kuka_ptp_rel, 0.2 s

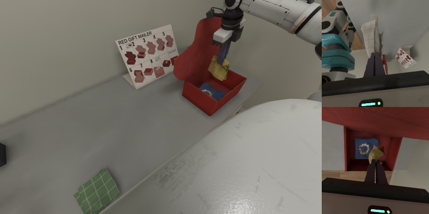R joints 109 80 -102 83 77 -97 -3, 422 -617 246, 1 -26 -97, 6 -96 26, 5. L joints 39 89 -18 101 137 -95 -64, 359 330 370, 4 -71 -71, 100 6 0, 2. Torso joints 396. Base. Head -36 50. Camera 132 -45 580, 52 -38 -77, -59 -81 0

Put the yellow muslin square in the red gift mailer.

R: PTP_REL {A1 -0.79, A2 -0.17, A3 0.04, A4 -2.52, A5 -0.96, A6 1.44, A7 -2.15}
R: GRIP(6.4)
L: PTP_REL {A1 0.03, A2 -0.04, A3 0.01, A4 0.02, A5 -0.03, A6 -0.01, A7 0.06}
L: GRIP(0.2)
